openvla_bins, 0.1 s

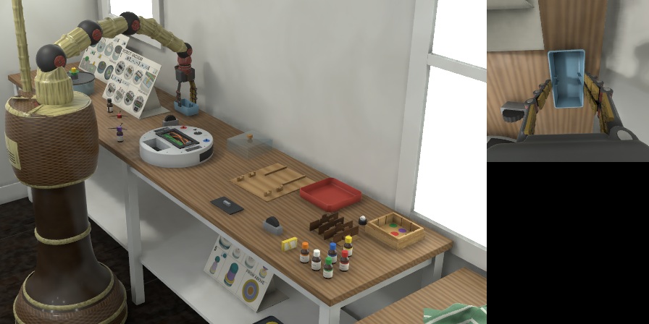R -300 -319 3850, 1 90 43, 80 -26 54, 71. Base. Camera 1400, 0 -91 -42

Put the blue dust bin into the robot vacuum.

128 118 123 128 128 128 116 128 128 128
